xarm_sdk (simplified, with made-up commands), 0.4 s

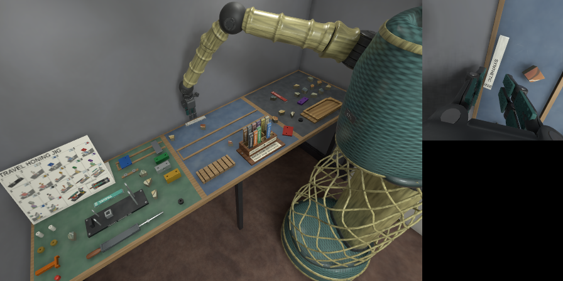R 823 -593 85, 5 -15 -99, -43 89 -16, 38. Base. Camera 663 552 954, 4 -71 -71, -99 6 -11
arm.set_servo_cartesian([823.1, -592.9, 85.0, -170.8, -1.3, -154.2])
arm.set_gripper_position(290)
base.move(0.0, 0.0, 0.0)

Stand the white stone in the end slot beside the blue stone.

arm.set_servo_cartesian([813.0, -600.0, 73.8, -168.9, -1.3, -155.8])
base.move(-0.1, 0.0, 0.0)
